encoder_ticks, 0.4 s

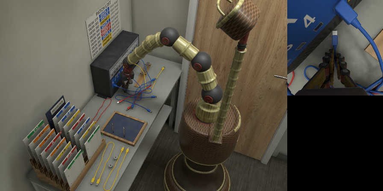R joints 18 26 28 88 -3 28 40, 641 -203 821, 15 -8 -99, -81 -58 -8, 4. Torso joints 166. Camera 165 1292 2308, 16 -69 -71, -98 -22 0
2252,2345,2365,3047,2015,2370,2499,4,166

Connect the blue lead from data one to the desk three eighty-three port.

2267,2321,2373,3073,2052,2356,2334,0,166
